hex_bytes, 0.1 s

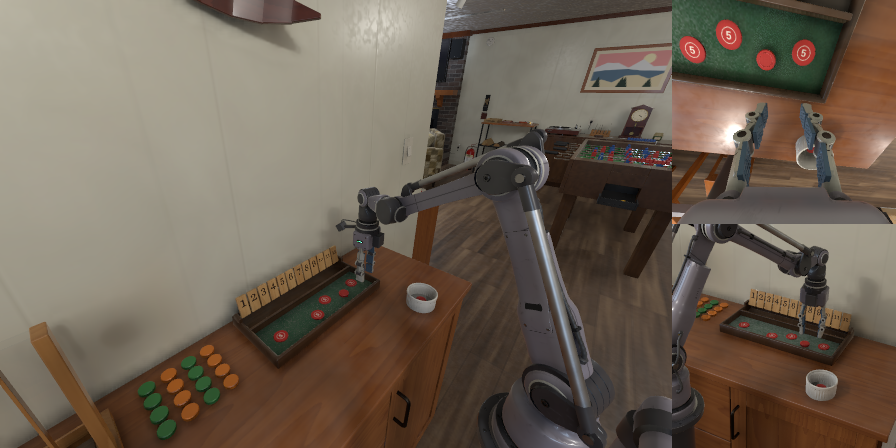R 88 494 705, 0 100 1, 57 -1 82, 44. Camera 599, 0 43 90, 100 0 0

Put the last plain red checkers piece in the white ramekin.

8D67948777FD7F87F894F
